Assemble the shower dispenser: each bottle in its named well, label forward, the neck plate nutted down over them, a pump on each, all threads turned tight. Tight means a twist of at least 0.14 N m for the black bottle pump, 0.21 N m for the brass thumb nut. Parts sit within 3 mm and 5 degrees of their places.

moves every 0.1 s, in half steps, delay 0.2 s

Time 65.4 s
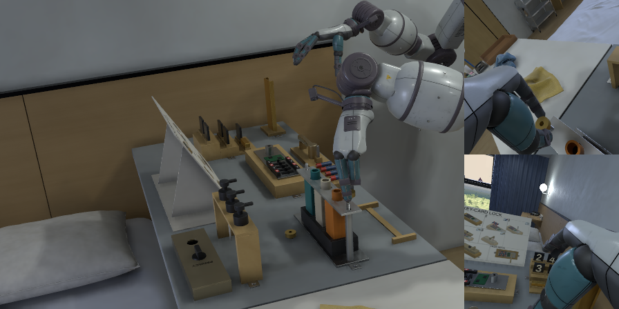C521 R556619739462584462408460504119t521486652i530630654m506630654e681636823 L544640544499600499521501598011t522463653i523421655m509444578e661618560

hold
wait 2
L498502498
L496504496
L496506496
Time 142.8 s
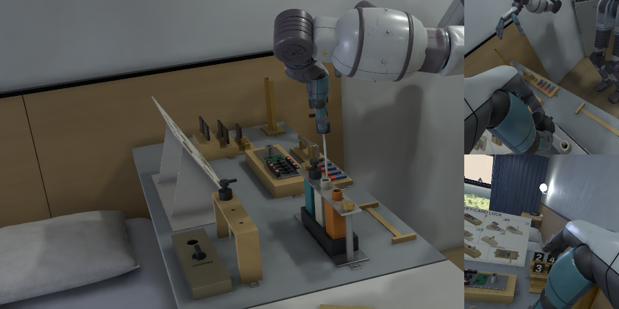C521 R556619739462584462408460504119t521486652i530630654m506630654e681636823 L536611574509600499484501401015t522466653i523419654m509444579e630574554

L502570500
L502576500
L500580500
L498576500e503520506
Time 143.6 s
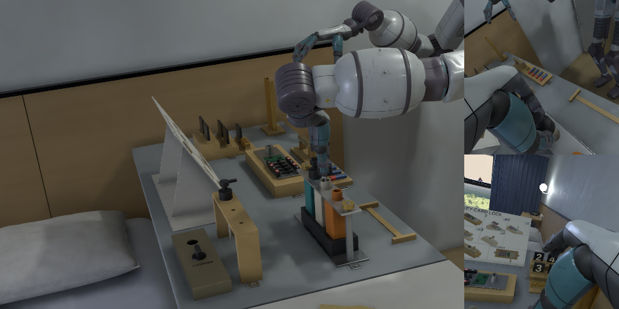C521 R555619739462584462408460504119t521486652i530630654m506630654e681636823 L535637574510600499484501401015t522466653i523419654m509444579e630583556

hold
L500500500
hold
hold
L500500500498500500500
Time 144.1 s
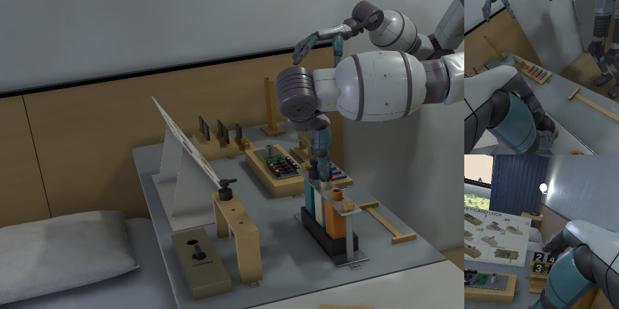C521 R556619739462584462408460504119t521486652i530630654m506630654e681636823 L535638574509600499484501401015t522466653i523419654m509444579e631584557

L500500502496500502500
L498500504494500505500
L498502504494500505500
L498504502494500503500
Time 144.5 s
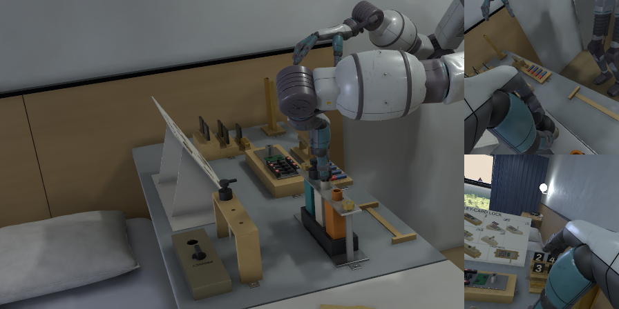C521 R555619739462584462408460504119t521486652i530630654m506630654e681636823 L535638574508600498484499401015t522466653i523419654m509444579e631584557

L498508500
L498510500
L500512500
L500512500
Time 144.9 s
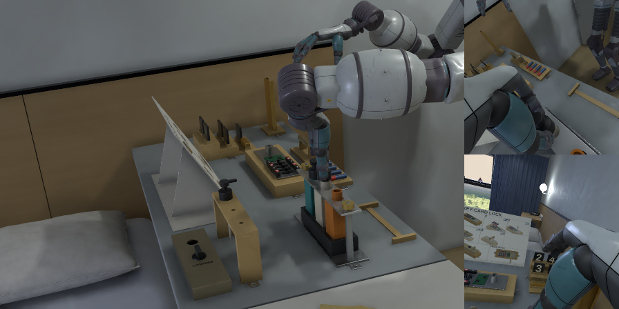C521 R556619739462584462408460504119t521486652i530630654m506630654e681636823 L535639574507600494484496401015t522466653i523419654m509444579e632584556

L500512500
L500512500
L500500500
hold
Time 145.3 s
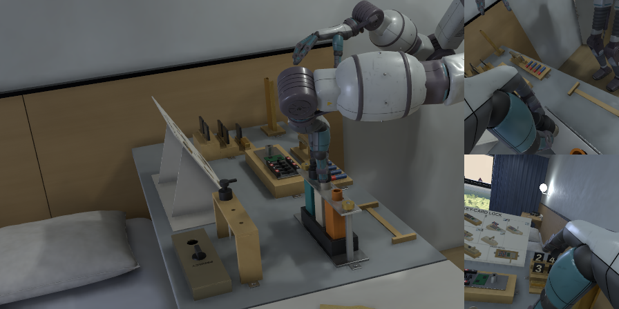C521 R556618739462584462408460504119t521486652i530630654m506630654e681636823 L535641575507600495484496401015t522466653i523419654m509444579e631585556

hold
hold
R500498500
hold
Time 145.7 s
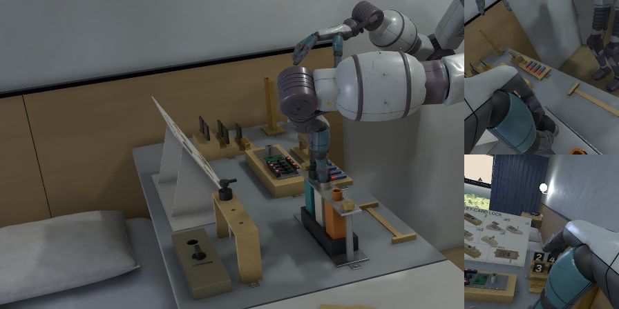C521 R555619739462584462408460504119t521486652i530630654m506630654e681636823 L534641575507600494484496401015t523466653i523419654m509444579e631585556

hold
L500500498
L502496500498500502500
L504494500497500506500
L506494499495500513500
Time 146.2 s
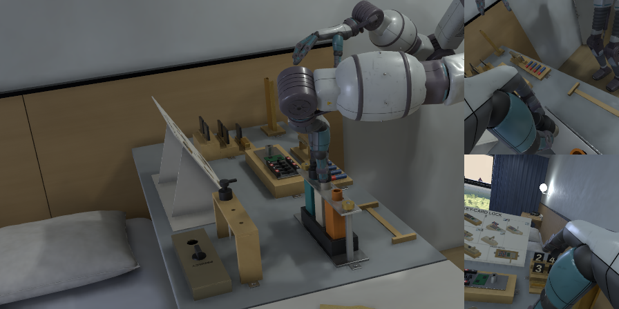C521 R555618739462584462408460504119t521486652i530630654m506630654e680636823 L535641575507600495484496401015t523466653i523419654m509444579e631585556

L508494499495500513500
L508496499495500511500
L504498502
hold
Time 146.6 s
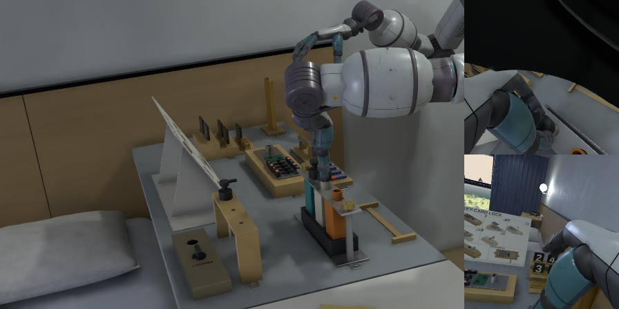C521 R555618739462584462408460504119t521486652i530630654m506630654e680636823 L535640574501600491484492402015t523466653i523419654m509444579e636584553

hold
hold
Lt500487497
hold
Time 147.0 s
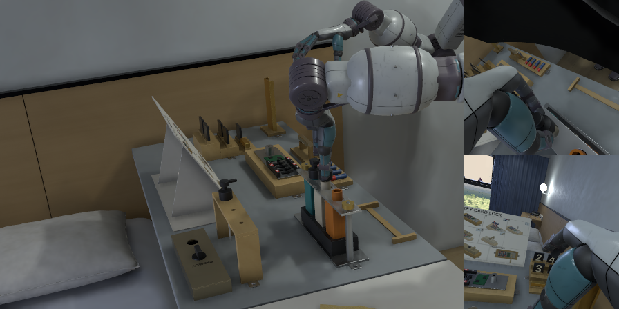C521 R555618739462584462408460504119t521486652i530630654m506630654e681636823 L536639575498600490484490402015t523466653i523419654m509444579e638584551

hold
L500500498
hold
L502500498
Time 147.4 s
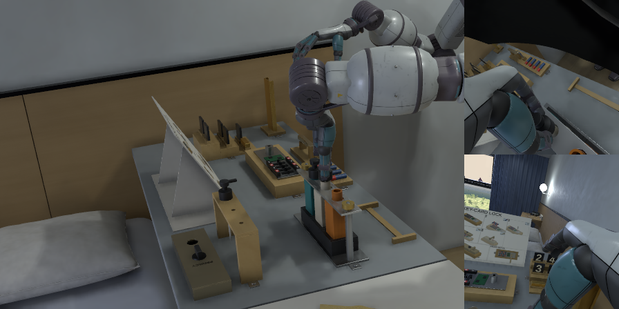C521 R555618739462584462408460504119t521486652i530630654m506630654e680636823 L536639575498600490484490402015t521466653i523419654m509444579e638584551

hold
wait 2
L498502500
L498506500500500502500
L500508500
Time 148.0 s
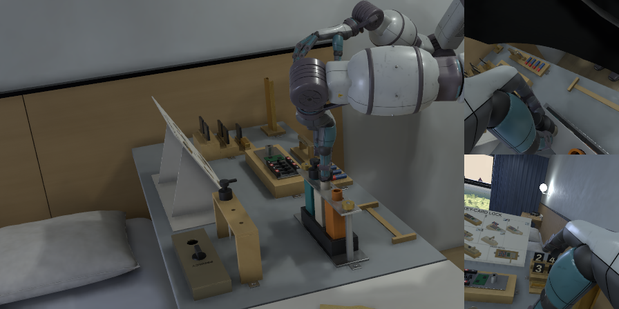C521 R555618739462584462408460504119t521486652i530630654m506630654e680636823 L536639574498600490484490402015t521466653i523419654m509444579e638584551

L502510500
L500510500
L498514500
L498516500t502487497i501512497
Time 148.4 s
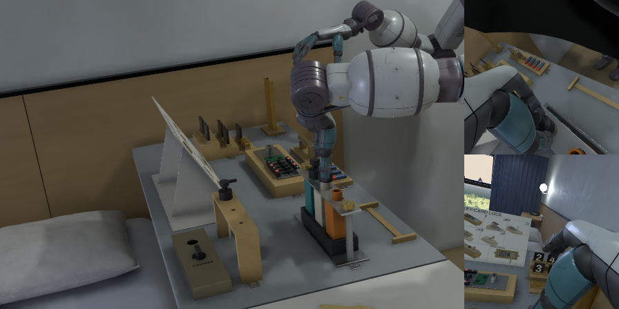C521 R555618739462584462408460504119t521486652i530630654m506630654e680636823 L536641574498600491484490402015t521466653i523419654m509444579e638584551

L500500500
hold
hold
L498500500
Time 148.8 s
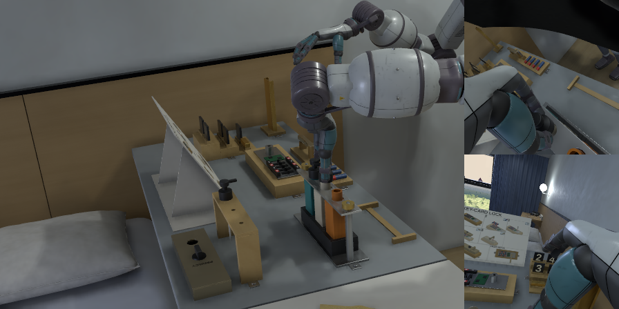C521 R556619739462584462408460504119t521486652i530630654m506630654e681636823 L536641574497600490485490402015t522466653i523419654m509444579e638585551

hold
hold
hold
hold
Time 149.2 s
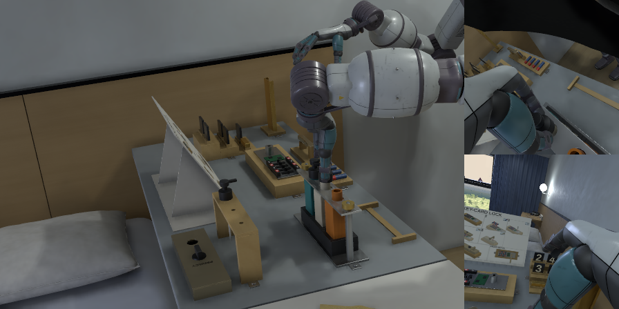C521 R556618739462584462408460504119t521486652i530630654m506630654e680636823 L536641574497600490484490402015t522466653i523419654m509444579e638585551

L500496500
R500500500 L500494500
L498496498504500500500
L498502498506500499500
L500510498
L500512500
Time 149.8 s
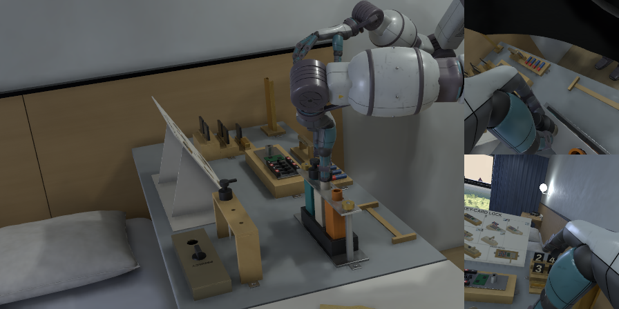C521 R555618739462584462408460504119t521486652i530630654m506630654e680636823 L536640574497600491484491402015t522466653i523419654m509444579e638584551

L500512500
L498510500
L500510500
L500510500
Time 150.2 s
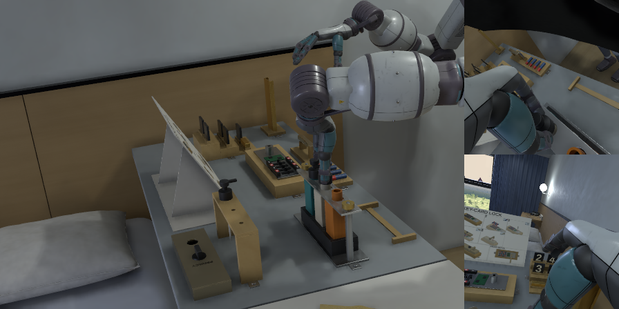C521 R555618739462584462408460504119t521486652i530630654m506630654e680636823 L536642574498600493484493401015t522466653i523419654m509444579e638585552

L500508500
hold
hold
L498502500
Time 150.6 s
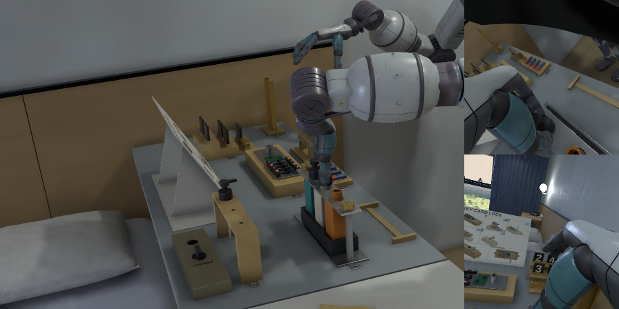C521 R556618739462584462408460504119t521486652i530630654m506630654e680636823 L536643574497600493484493401015t522466653i523419654m509444579e638586552

hold
L500502500
hold
hold
hold
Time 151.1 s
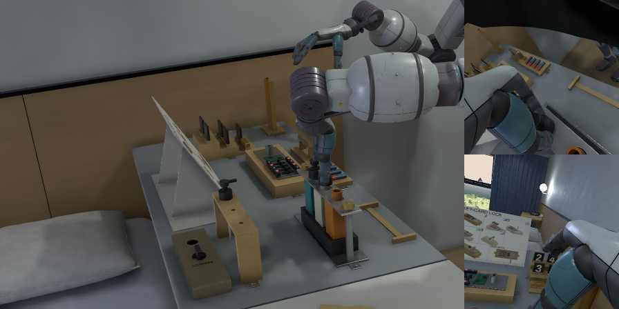C521 R555618739462584462408460504119t521486652i530630654m506630654e680636823 L535643574498600493484493402015t522466653i523419654m509444579e638586552

L500502500500526500500
L502502502498550500500
L500502502498562498500
L500502502496558498500
L500502502498540498500
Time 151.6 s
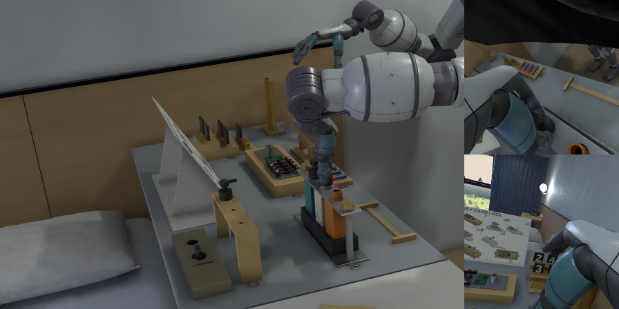C521 R556618739462584462408460504119t521486652i530630654m506630654e680636823 L536643574496600493469492405015t522467653i523419654m509444579e634586555

hold
hold
hold
hold
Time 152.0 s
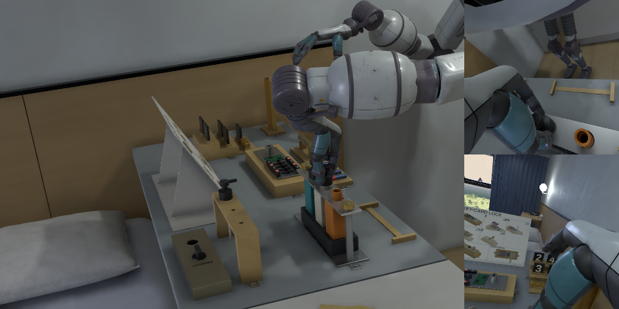C521 R555618739462584462408460504119t521486652i530630654m506630654e680636823 L536643574495600493444492418015t522467653i523419654m509444579e629585559

Lt501493499i501506499
Lt499500500i500501500
L500502500500502500500t500501500i500499500
hold
Lt500500499i500499500
L500498500t500499500i500501500
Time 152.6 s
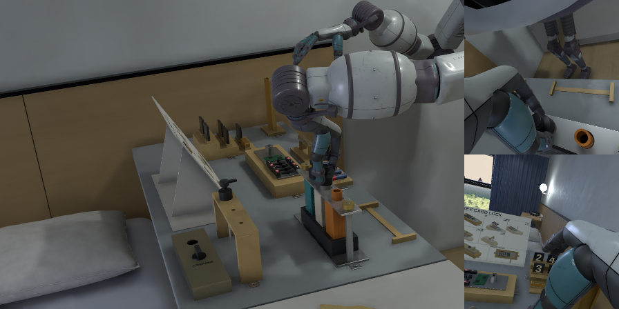C521 R555618739462584462408460504119t521486652i530630654m506630654e680636823 L536643574495600493444491418017t522469653i523418654m509444579e629585559

L500484500t500503500i499497500
L502468498500496500500t500507500i499492500m500501505
L502452498502486500500t500511500i499488500m500502509
L504448498504474498500t500511500i499488500m500502509
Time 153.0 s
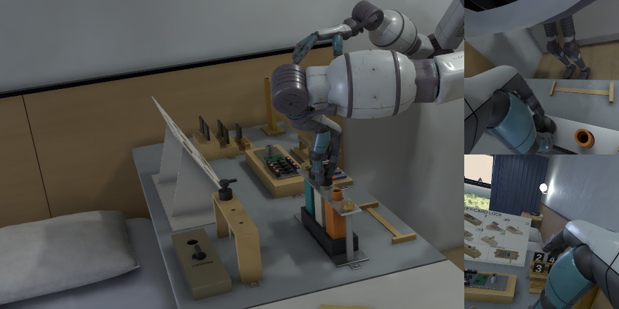C521 R555618739462584462408460504119t521486652i530630654m506630654e680636823 L536641574495600493443491418020t522470653i523416655m509444579e629585559

L506460495510454497500t499508500i499491500m500500507e531490471
L507480491516432497500m500499505e553498461
L509496489520418498500i500498500e578506449
L509502487520410500500
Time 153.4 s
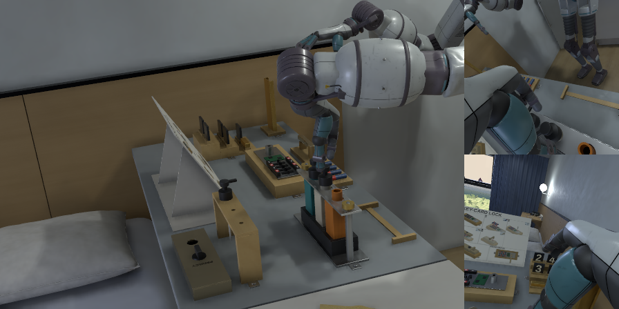C521 R555618739462584462408460504119t521486652i530630654m506630654e680636823 L537632574498600496464496407039t522482653i521402655m509446590e632582555

L511506489520408502500
L511504491521408506500
L513504491519410510500
L515506493517414512500e629438436
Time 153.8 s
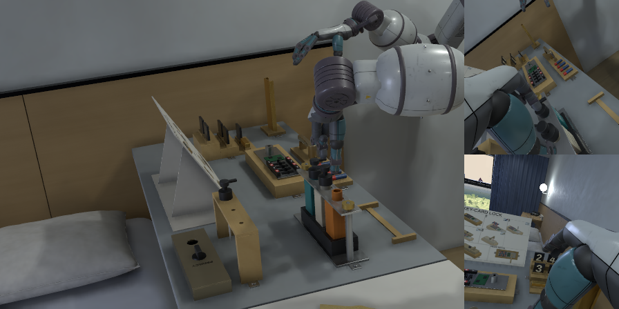C521 R555618738462584462408460504119t521486652i530630654m506630654e681636823 L538633572497600508525508403041t521484653i521401655m509445592e650583544

L513506493515420513500
L512506495513428513500
L508506497509434513500
L508504499507450511500
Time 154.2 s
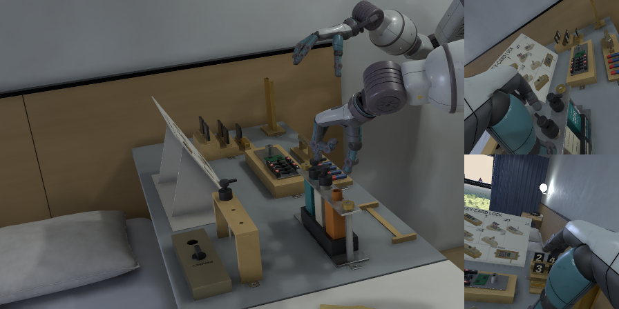C521 R556618739462584462408460504119t521486652i530630654m506630654e680636823 L540633571484598513572520434041t521484653i521401655m509445592e673573532

L506504501505466510500
L504504500503474508500
L504504500501474506500
L504502500501476506500
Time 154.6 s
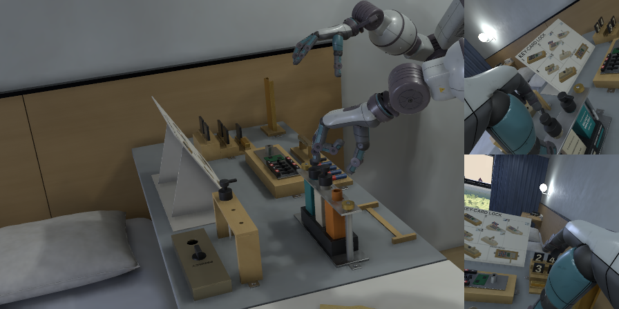C521 R555618739462584462408460504119t521486652i530630654m506630654e680636823 L541634571474596511588528461041t521484653i521401655m509445592e683559528

L504500502503476506500
L504502500502476504500
L504504500500474504500e510504499
L504504500501470506500
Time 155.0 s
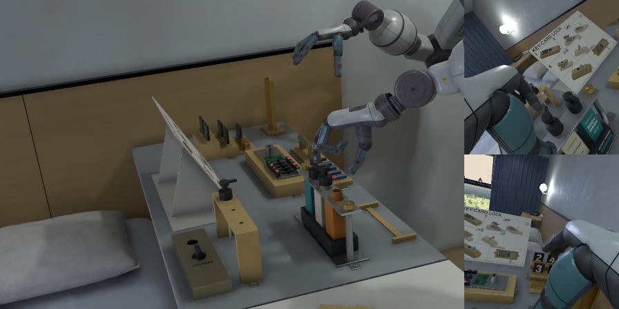C521 R555618739462584462408460504119t521486652i530630654m506630654e680636823 L542634571469595507592532477041t521484653i521401655m509445592e684555527

L504504498501468508500
L502502498501466508500
L502502500501466506500
L502508502499466506500e509560507
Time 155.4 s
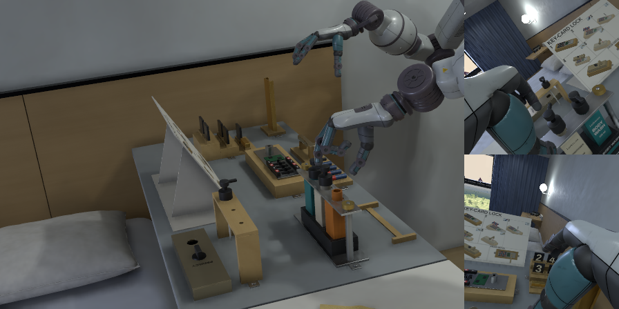C521 R555618739462584462408460504119t521486652i530630654m506630654e681636823 L542635570465594502594535496041t521484653i521401655m509445592e686555527

L502522500499466506500e511588513
L504532500499470506500e512594517
L502530498498482504500e507570515
L500520500e503538510
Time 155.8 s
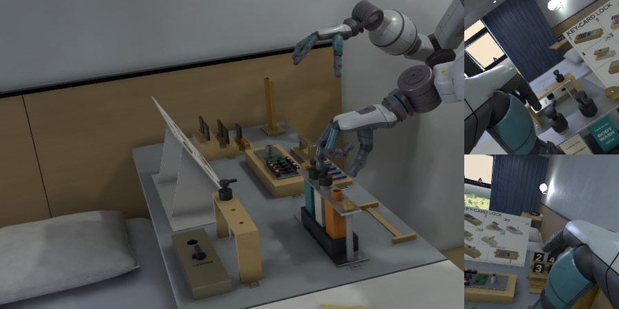C521 R555619739462584462408460504119t521486652i530630654m506630654e681636823 L543638570462592493590539518041t521484653i521401655m509445592e688566528

L500514502
hold
hold
R500500500
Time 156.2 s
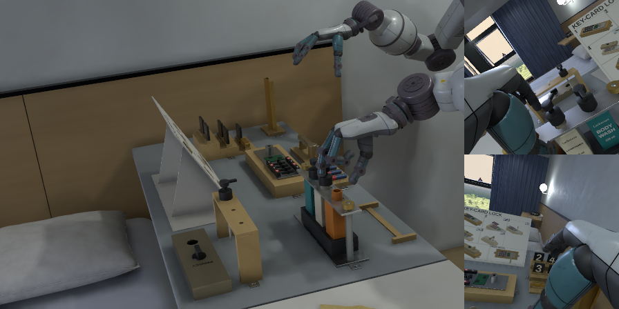C521 R555618739462584462408460504119t521486652i530630654m506630654e680636823 L543641570461592491589540523041t521484653i521401655m509445592e689576530

hold
L490500517502500498500
L480500542501500494500
L487500555
L503500556
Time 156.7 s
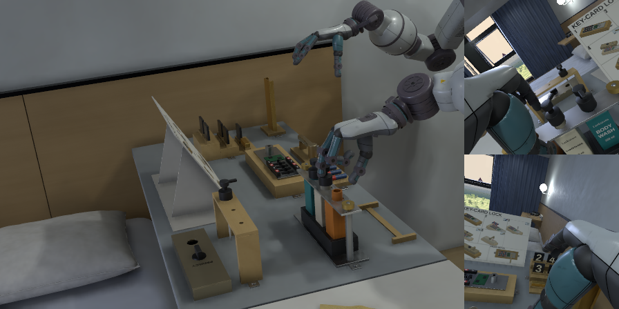C521 R556618739462584462408460504119t521486652i530630654m506630654e680636823 L542641571461592491589540523041t521484653i521401655m509445592e688577531

L528500544
L543500528500500500500
L551498503
L547500484
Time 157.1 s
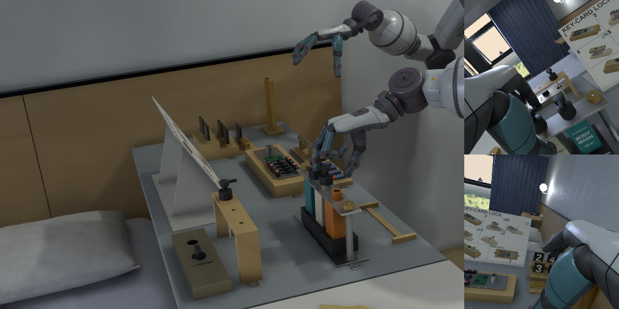C521 R555619739462584462408460504119t521486652i530630654m506630654e680636823 L542642581464593491590538523041t521484653i521399655m509445592e686585534

L533502465i500502500
L516502452i500502500
L493502450i500502500
L474502456
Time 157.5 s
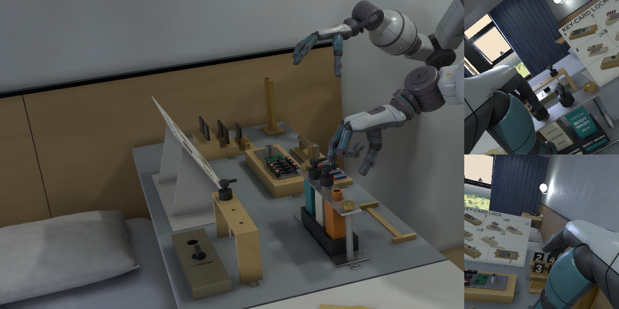C521 R556618739462584462408460504119t521486652i530630654m506630654e681636823 L551642579463593491590538523041t521484653i522399655m509445592e691574530

L457502474
L449502493
L454502518i499497500
L463502538i499497500
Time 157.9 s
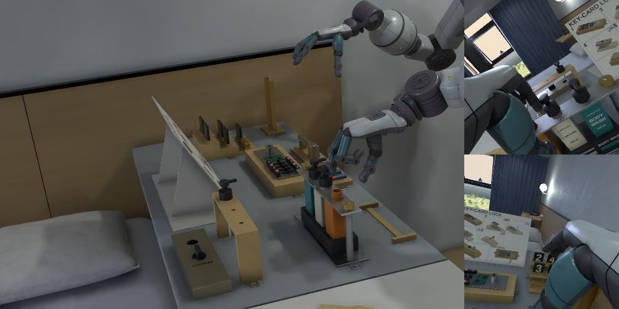C521 R556618739462584462408460504119t521486652i530630654m506630654e681636823 L548642571464593491590538523039t521484653i522404655m509445592e690571529

L487500549i500497500
L509500553i500498500
L530500541
L545500526500500500500
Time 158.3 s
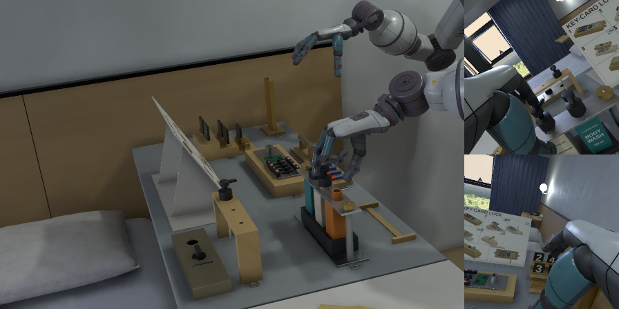C521 R555619738462584462408460504119t521486652i530630654m506630654e680636823 L540642577464593491590537523041t521484653i521400655m509445592e686584534

L550500501i501502500
L548502481i501503500
L531502463i501504500
L514502453i500504500
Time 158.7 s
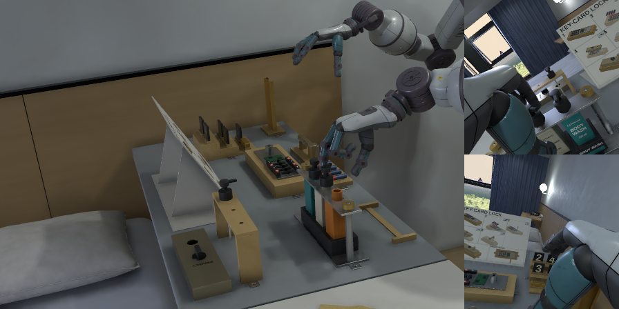C521 R555618739462584462408460504119t521486652i530630654m506630654e681636823 L548642582464593491590538523042t521484653i521397655m509445592e689582532

L489500451
L470502459
L456502476
L449502497i499498500
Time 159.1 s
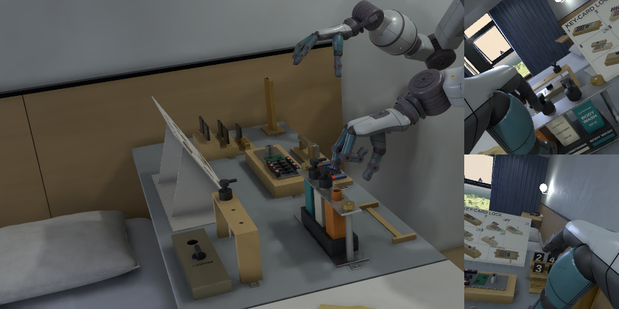C521 R556618739462584462408460504119t521486652i530630654m506630654e681636823 L551643574464593491590537523040t521484653i522402655m509445592e692571529

L454500522i499497500
L466500539i499496500
L489500549i500496500
L511500551
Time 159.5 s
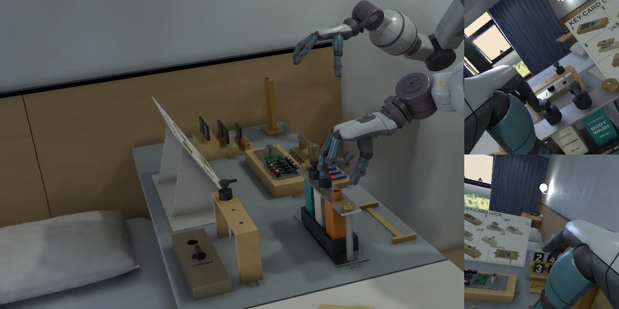C521 R555618738462584462408460504119t521486652i530630654m506630654e680636823 L542643572464593491590537523039t521484653i521403655m509445592e688581532

L534502541
L547502526i501501500
L547500506
L537500492i501503500
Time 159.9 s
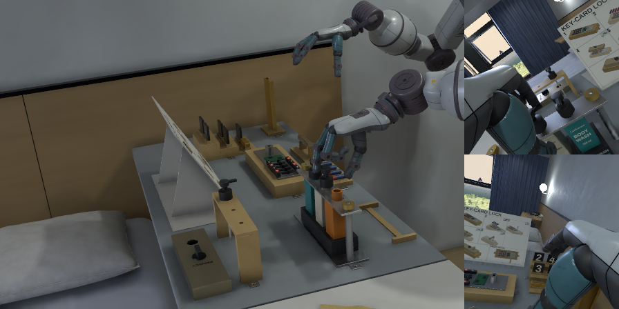C521 R555618739462584462408460504119t521486652i530630654m506630654e680636823 L543643581464593491590537523042t521483653i521397654m509445592e687588535

L525500484i500504500
L515500485
L509500487i500504500
L507500489
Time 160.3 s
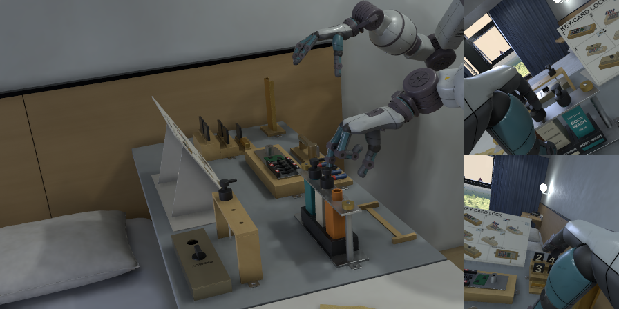C521 R556618739462584462408460504119t521486652i530630654m506630654e681636823 L551643581463593491590538523042t521484653i522398655m509445592e691581532

Li499505500
Li498505500
L501502494i498506500
hold
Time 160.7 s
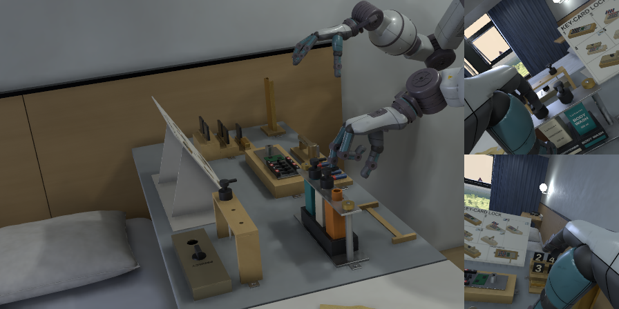C521 R555619739462584462408460504119t521486652i530630654m506630654e681636823 L552643580464593491590537522042t521484653i523398655m509445592e692577531

Li497506499
Li497506499
hold
L503500494i498507499
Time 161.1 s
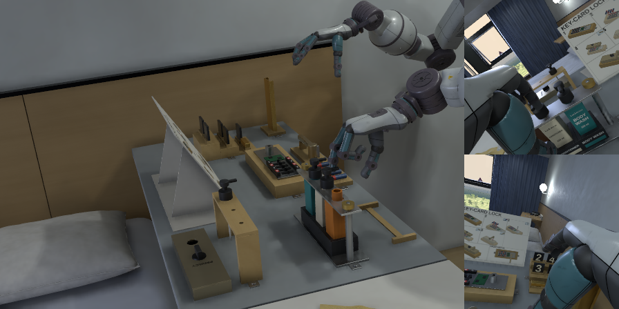C521 R555619739462584462408460504119t521486652i530630654m506630654e681636823 L552643580464593491590537522042t521484653i522399655m509445592e692577531

L503500492
L503502492
L503502492
hold
